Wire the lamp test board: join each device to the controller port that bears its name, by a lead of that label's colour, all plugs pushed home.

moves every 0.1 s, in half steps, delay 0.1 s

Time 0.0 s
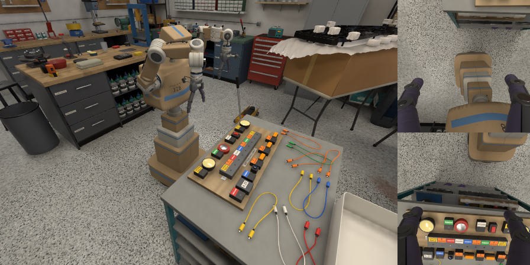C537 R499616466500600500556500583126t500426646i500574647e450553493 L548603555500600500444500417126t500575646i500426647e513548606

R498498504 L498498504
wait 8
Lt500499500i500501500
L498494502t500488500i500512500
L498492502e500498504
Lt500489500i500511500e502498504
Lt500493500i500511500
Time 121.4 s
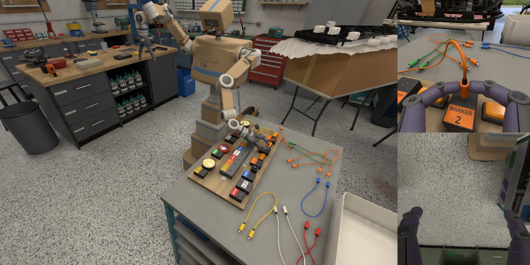C537 R418581560499600498579500439126t500426646i500574647e448520609 L600662431587534464463496407008t500514629i500489630e543601507

L502502502
L502504502
L502504502t500491496i500517488
L502506502t500489494i500520485
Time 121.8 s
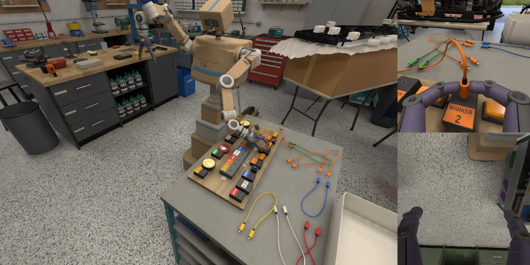C537 R418581560499600498579500439126t500426646i500574647e448520609 L600663431587534464463496407008t500514629i500489630e543602507

L502506502t500487493i500522483
L502508502t500485491i500525480
L502508502t500484490i500527477
L502498502t500483490i500528476
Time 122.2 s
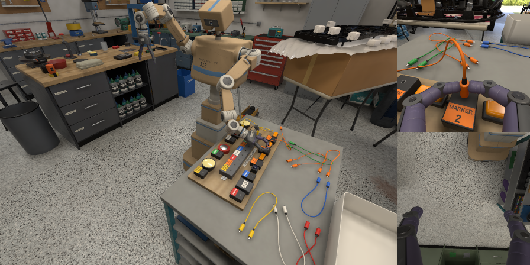C537 R418581560499600498579500439126t500426646i500574647e448520609 L600664431587534464463496407008t500513628i500489629e544603507

hold
hold
hold
hold
hold
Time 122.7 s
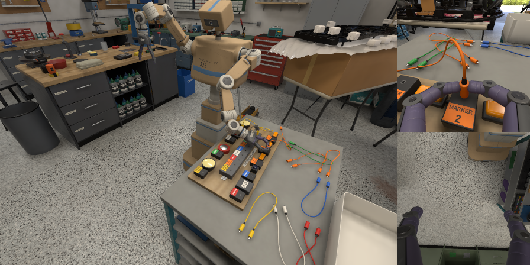C537 R418581560499600498579500439126t500426646i500574647e448520609 L600664431587534464463496407007t500513629i500489630e543603507

Lt500484491i500527477
L502500502t500488493i500523482
L502504502t500491496i500519486
L502506502t500492497i500517488
L502510502t500490495i500520485
L502512502t500487493i500523482
L502516502t500486492i500525480
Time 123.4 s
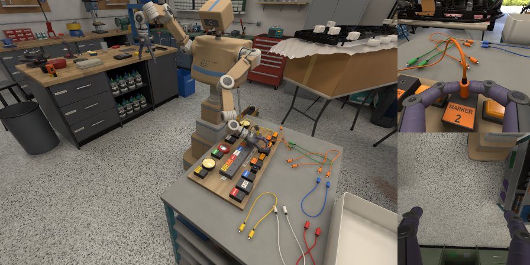C537 R418581561499600498579500439126t500426646i500574647e448520609 L600664431587534464463496407008t500513629i500489630e544603507

L502514500t500484490i500527477
L502514502t500483490i500528476
L502516502
L502520502t500483488i500528478
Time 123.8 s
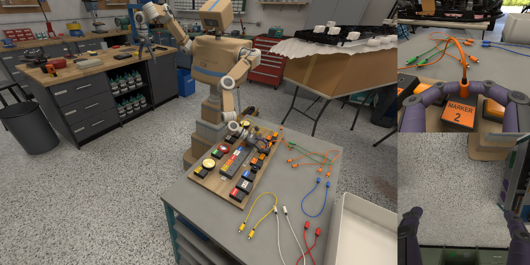C537 R418582561499600498579500439126t500426646i500574647e448520609 L600665431587534464463496407008t500513628i500489629e545604506

L502524502
L502526502
L504500500500500500500
L502500502502500502500
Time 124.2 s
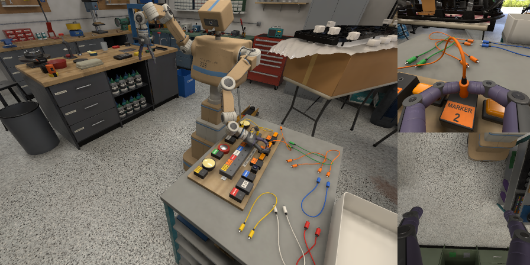C537 R418582561499600498579500439126t500426646i500574647e448520608 L600665431587533464464495407007t500512628i500489629e546605506

hold
hold
hold
hold
